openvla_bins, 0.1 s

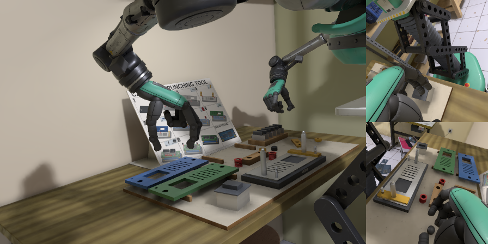R 377 -32 1267, 35 92 -16, -76 18 -63, 18, tips 17 24 106, 17 70 108, 6 44 74, -10 41 66, -21 39 59. L -19 44 724, 8 98 18, -99 10 -6, 52, tips 15 -13 124, 24 -81 126, 6 -81 125, -10 -40 66, -21 -39 59. Base. Camera 1178, -9 -98 -18

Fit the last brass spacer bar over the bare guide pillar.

127 127 131 129 129 128 50 128 128 128 128 128 128 128 128 128 128 128 128 128 128 128 128 128 128 128 128 128 140 128 128 128 128 128 128 128 128 128 128 128 128 128 128 128 128 128 128
